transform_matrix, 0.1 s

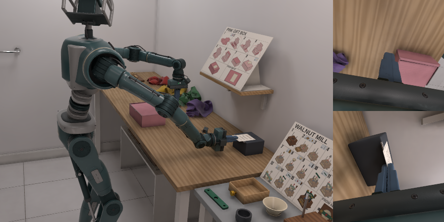R 691 -343 877, 100 -2 -6, 6 -1 100, 0. L 540 54 969, -1 -1 -100, -100 0 1, 0. Base. Camera -305 -1662 1586, 39 86 -34, 92 -40 6
right matrix: 0.021 0.063 0.998 0.691 1.000 -0.006 -0.020 -0.343 0.005 0.998 -0.063 0.877; gripper: 0.000
left matrix: -0.005 -1.000 -0.007 0.540 -1.000 0.005 -0.011 0.054 0.011 0.007 -1.000 0.969; gripper: 0.000
base: 0.000 0.000 0.000

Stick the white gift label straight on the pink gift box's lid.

right matrix: 0.022 0.070 0.997 0.673 1.000 -0.011 -0.021 -0.343 0.009 0.997 -0.070 0.881
left matrix: -0.004 -1.000 -0.008 0.541 -1.000 0.004 -0.009 0.054 0.009 0.008 -1.000 0.969
